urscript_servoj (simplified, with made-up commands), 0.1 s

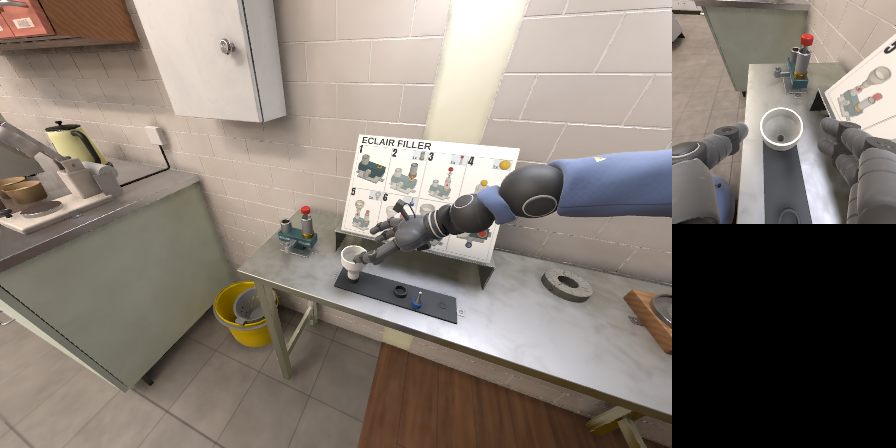R joints 124 53 -124 136 -24 -5 -165, 633 -36 159, 33 69 -64, 91 -42 1, 94, tips 0 -59 177, 15 57 178, -15 57 178. Torso joints 643. Camera 143 3 564, 82 9 -57, 11 -99 -1
servoj([2.1663, 0.9229, -2.1721, 2.3814, -0.4106, -0.0895, -2.8730])
rq_move(98)
set_thumb([0.000, -0.059, 0.177])
set_index([0.015, 0.057, 0.178])
set_middle([-0.015, 0.057, 0.178])
set_torso([0.643])

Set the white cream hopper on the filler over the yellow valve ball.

servoj([2.1534, 0.9534, -2.1687, 2.3913, -0.4154, -0.0808, -2.8873])
rq_move(97)
set_index([0.015, 0.058, 0.178])
set_middle([-0.015, 0.058, 0.178])
